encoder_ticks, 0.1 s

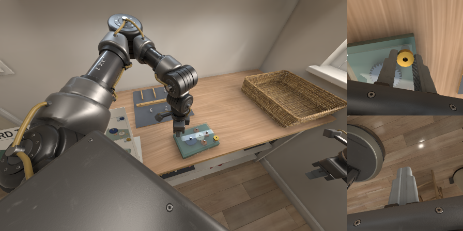R joints 121 40 -124 120 -67 13 -57, 463 -293 960, 1 0 -100, 69 -73 0, 0. L joints 107 29 -112 134 -70 1 135, 390 197 908, 0 0 -100, 85 53 0, 24. Torso joints 698. Base. Head 33 49. Camera 115 43 1391, 55 36 -75, 55 -83 0
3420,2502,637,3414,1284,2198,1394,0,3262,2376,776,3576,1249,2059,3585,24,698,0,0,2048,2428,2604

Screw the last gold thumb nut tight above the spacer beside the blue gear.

3421,2503,637,3414,1284,2198,1394,0,3269,2372,767,3578,1258,2059,3526,13,697,0,0,2048,2428,2604
